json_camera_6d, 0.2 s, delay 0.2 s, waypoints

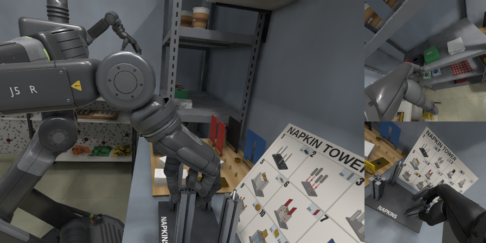R 11 130 344, -11 95 30, 98 6 17, 21, tips 15 27 125, 24 64 125, 6 63 126, -10 43 56, -22 42 51. L -324 -411 1210, -9 95 30, -88 6 -46, 96, tips 15 12 123, 21 -106 124, 4 -106 125, -13 -107 122, -28 -104 102. Base. Camera 399, 9 -95 -30
{"right": {"position": [0.011, 0.130, 0.344], "rotation": [-0.143, -0.315, 0.938, 0.984, 0.056, 0.169], "gripper": 0.021, "thumb": [0.015, 0.027, 0.125], "index": [0.024, 0.064, 0.125], "middle": [0.006, 0.063, 0.126], "ring": [-0.010, 0.043, 0.056], "little": [-0.022, 0.042, 0.051]}, "left": {"position": [-0.324, -0.411, 1.210], "rotation": [0.459, 0.307, -0.833, -0.883, 0.061, -0.464], "gripper": 0.096, "thumb": [0.015, 0.012, 0.123], "index": [0.021, -0.106, 0.124], "middle": [0.004, -0.106, 0.125], "ring": [-0.013, -0.107, 0.122], "little": [-0.028, -0.104, 0.102]}, "base": [0.000, 0.000, 0.000]}

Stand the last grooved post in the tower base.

{"right": {"position": [0.009, 0.147, 0.349], "rotation": [-0.143, -0.314, 0.939, 0.984, 0.054, 0.168], "gripper": 0.007, "thumb": [0.016, 0.042, 0.121], "index": [0.022, 0.058, 0.123], "middle": [0.006, 0.055, 0.123], "ring": [-0.010, 0.043, 0.056], "little": [-0.021, 0.041, 0.052]}, "left": {"position": [-0.324, -0.411, 1.210], "rotation": [0.459, 0.304, -0.835, -0.884, 0.059, -0.464], "gripper": 0.096, "thumb": [0.015, 0.012, 0.123], "index": [0.021, -0.106, 0.124], "middle": [0.004, -0.106, 0.125], "ring": [-0.013, -0.107, 0.122], "little": [-0.028, -0.104, 0.102]}, "base": [0.000, 0.001, 0.001]}
